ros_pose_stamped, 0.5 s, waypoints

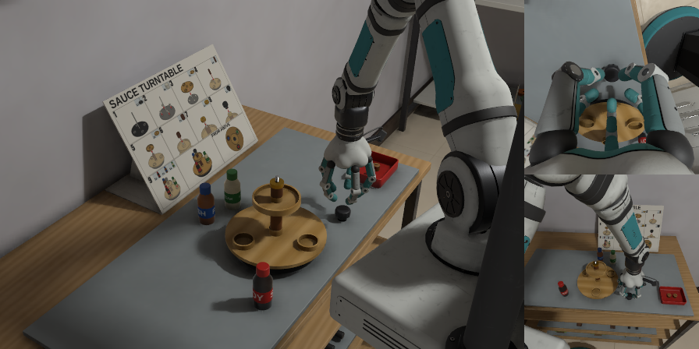R 481 -221 91, 0 0 -100, -43 90 0, 45, tips 0 -31 146, 28 -9 146, 18 25 146, -18 25 146, -29 -9 146. Base. Camera -256 758 931, 60 -58 -55, -70 -72 0
pose: {position: {x: 0.4807, y: -0.2215, z: 0.0912}, orientation: {x: 0.220, y: -0.976, z: 0.000, w: 0.001}}
gripper: {position: 0.0450}
thumb: {thumb_x: 0.0000, thumb_y: -0.0308, thumb_z: 0.1463}
index: {index_x: 0.0283, index_y: -0.0093, index_z: 0.1460}
middle: {middle_x: 0.0178, middle_y: 0.0247, middle_z: 0.1460}
ring: {ring_x: -0.0177, ring_y: 0.0247, ring_z: 0.1463}
little: {little_x: -0.0290, little_y: -0.0094, little_z: 0.1462}
base: {forward: 0.0000, left: 0.0000, turn_left: 0.000}

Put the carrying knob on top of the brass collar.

pose: {position: {x: 0.4800, y: -0.2214, z: 0.0645}, orientation: {x: 0.219, y: -0.976, z: 0.000, w: 0.001}}
gripper: {position: 0.0458}
thumb: {thumb_x: 0.0000, thumb_y: -0.0311, thumb_z: 0.1464}
index: {index_x: 0.0291, index_y: -0.0094, index_z: 0.1462}
middle: {middle_x: 0.0184, middle_y: 0.0253, middle_z: 0.1462}
ring: {ring_x: -0.0178, ring_y: 0.0252, ring_z: 0.1460}
little: {little_x: -0.0298, little_y: -0.0094, little_z: 0.1459}
base: {forward: -0.0001, left: -0.0003, turn_left: 0.000}
